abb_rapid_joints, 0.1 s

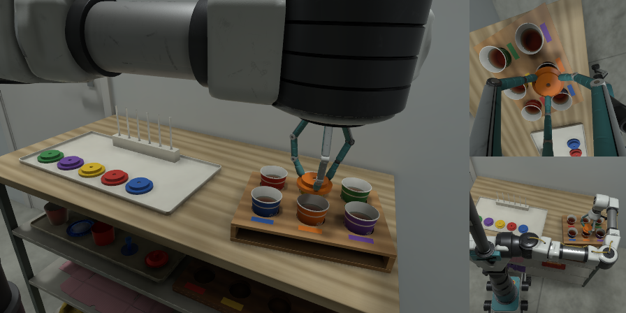R joints 82 104 -82 94 -88 88 47, 322 -617 155, 0 0 -100, -55 83 0, 53, tips 0 -32 199, 28 16 199, -29 17 200. Torso joints 373. Base. Camera -289 -568 478, 88 19 -43, 23 -97 5
MoveAbsJ [82.0,104.5,-81.9,94.3,-87.9,88.5,46.5], vmax, fine, tool0;
g_MoveTo 52.7;
Set_thumb [0.0,-32.4,198.8];
Set_index [28.1,16.4,199.1];
Set_middle [-28.7,17.0,199.7];
Set_torso [373.4];
Set_base [0.0,0.0,0.0];

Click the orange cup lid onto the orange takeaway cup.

MoveAbsJ [81.6,104.4,-82.8,94.1,-87.9,87.1,46.3], vmax, fine, tool0;
g_MoveTo 37.8;
Set_thumb [0.0,-30.2,198.3];
Set_index [25.6,14.8,198.8];
Set_middle [-25.6,14.9,199.2];
Set_base [0.0,-0.2,0.0];
